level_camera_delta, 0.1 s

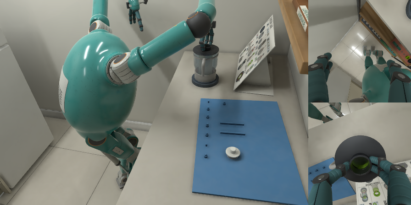R 214 556 1187, 0 100 0, 52 0 85, 43, tips 0 -30 145, 12 30 146, -12 31 146. L -147 489 1407, 0 100 0, 40 0 -92, 126, tips 0 75 145, 12 -74 147, -12 -74 147. Base. Camera 767, -6 60 80, 100 9 0

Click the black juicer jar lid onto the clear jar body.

R501512500500500500485t500531488i500474492m500474492 L500500500 B500500500
